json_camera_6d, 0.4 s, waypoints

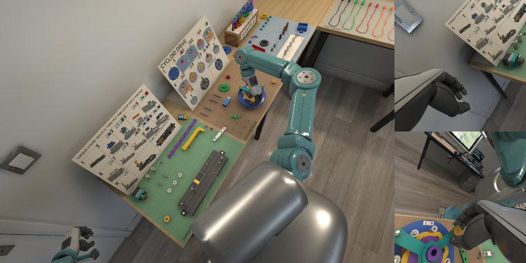R 275 -157 986, 12 47 87, 32 82 -48, 22, tips 16 28 125, 24 64 126, 7 65 126. L -391 392 733, 13 48 87, 63 64 -45, 16, tips 15 -31 125, 24 -63 126, 7 -63 126. Base. Camera 916, -13 -47 -87
{"right": {"position": [0.275, -0.157, 0.986], "rotation": [0.939, -0.340, 0.051, 0.321, 0.815, -0.482], "gripper": 0.022, "thumb": [0.016, 0.028, 0.125], "index": [0.024, 0.064, 0.126], "middle": [0.007, 0.065, 0.126]}, "left": {"position": [-0.391, 0.392, 0.733], "rotation": [0.769, -0.603, 0.212, 0.625, 0.641, -0.446], "gripper": 0.016, "thumb": [0.015, -0.031, 0.125], "index": [0.024, -0.063, 0.126], "middle": [0.007, -0.063, 0.126]}, "base": [0.000, 0.000, 0.000]}

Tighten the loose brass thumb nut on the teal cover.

{"right": {"position": [0.275, -0.156, 0.985], "rotation": [0.923, -0.378, 0.066, 0.361, 0.797, -0.484], "gripper": 0.004, "thumb": [0.016, 0.037, 0.122], "index": [0.023, 0.059, 0.124], "middle": [0.007, 0.059, 0.124]}, "left": {"position": [-0.392, 0.392, 0.732], "rotation": [0.769, -0.604, 0.211, 0.625, 0.641, -0.445], "gripper": 0.016, "thumb": [0.015, -0.031, 0.125], "index": [0.024, -0.063, 0.126], "middle": [0.007, -0.063, 0.126]}, "base": [0.000, 0.001, 0.000]}
